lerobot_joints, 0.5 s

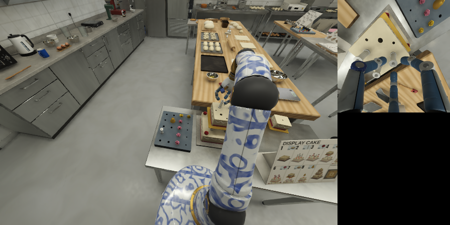R joints -4 31 -19 73 11 76 -37, 584 -66 319, 2 1 -100, 92 39 2, 37, tips 0 -27 146, 23 13 147, -23 14 146. Torso joints 579. Base. Camera 16 165 800, 64 12 -76, 18 -98 0
{"j1.pos": -4.4, "j2.pos": 31.2, "j3.pos": -18.6, "j4.pos": 73.4, "j5.pos": 10.6, "j6.pos": 76.0, "j7.pos": -37.2, "grip.pos": 26, "thumb_x.pos": 0.0, "thumb_y.pos": -26.8, "thumb_z.pos": 146.5, "index_x.pos": 22.9, "index_y.pos": 13.0, "index_z.pos": 146.5, "middle_x.pos": -23.0, "middle_y.pos": 13.5, "middle_z.pos": 146.1, "t1.pos": 579.2, "forward.pos": 0.0, "left.pos": 0.0, "turn_left.pos": 0.0}

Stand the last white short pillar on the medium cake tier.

{"j1.pos": -15.6, "j2.pos": 25.0, "j3.pos": -19.6, "j4.pos": 83.2, "j5.pos": 9.2, "j6.pos": 72.3, "j7.pos": -28.0, "grip.pos": 28, "thumb_x.pos": 0.0, "thumb_y.pos": -28.0, "thumb_z.pos": 146.5, "index_x.pos": 23.9, "index_y.pos": 13.7, "index_z.pos": 146.5, "middle_x.pos": -24.4, "middle_y.pos": 13.7, "middle_z.pos": 146.9, "t1.pos": 579.5, "forward.pos": 0.1, "left.pos": 0.1, "turn_left.pos": 0.0}
